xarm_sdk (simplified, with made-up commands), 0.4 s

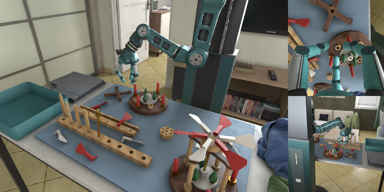R 186 -325 143, 4 -1 -100, -67 74 -3, 38, tips 0 -28 152, 24 14 152, -24 14 152. Base. Camera 892 179 566, -74 -43 -52, -51 86 1
arm.set_servo_cartesian([186.2, -324.6, 143.1, -178.1, 1.7, -138.0])
arm.set_gripper_position(220)
arm.move_thumb(0.0, -27.6, 152.1)
arm.move_index(23.8, 13.7, 152.4)
arm.move_middle(-23.7, 13.7, 152.2)
base.move(0.0, 0.0, 0.0)

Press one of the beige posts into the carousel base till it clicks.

arm.set_servo_cartesian([296.4, -354.2, 161.2, -178.6, 1.6, -116.6])
arm.set_gripper_position(222)
arm.move_thumb(0.0, -27.4, 152.0)
arm.move_index(23.9, 13.8, 152.3)
arm.move_middle(-24.5, 14.2, 152.3)
